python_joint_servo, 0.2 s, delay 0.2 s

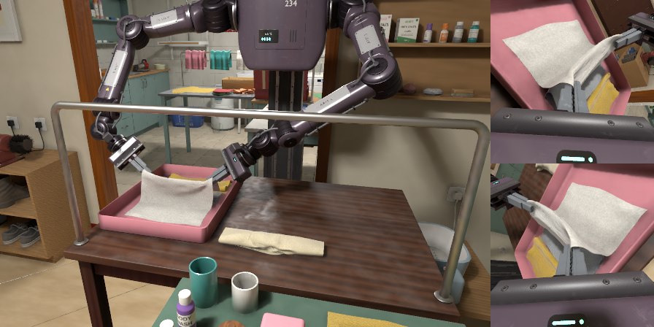R joints 55 76 -113 73 -14 57 69, 349 -396 97, 14 79 -60, 61 -54 -58, 2. L joints 54 17 -115 88 0 -10 102, 350 -172 92, 14 -79 -60, -61 -55 57, 2. Torso joints 891. Base. Camera 1268 158 510, -91 -22 -35, -23 97 0
right.servo_j([0.953, 1.330, -1.973, 1.279, -0.237, 0.998, 1.206])
right.gripper.move(0.002)
left.servo_j([0.949, 0.301, -1.999, 1.539, -0.002, -0.177, 1.786])
left.gripper.move(0.002)
torso.move(0.891)
base.move(0.000, 0.000, 0.000)

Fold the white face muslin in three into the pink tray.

right.servo_j([0.952, 1.334, -1.973, 1.283, -0.237, 0.996, 1.206])
right.gripper.move(0.000)
left.servo_j([0.949, 0.305, -1.999, 1.549, -0.002, -0.184, 1.785])
left.gripper.move(0.004)
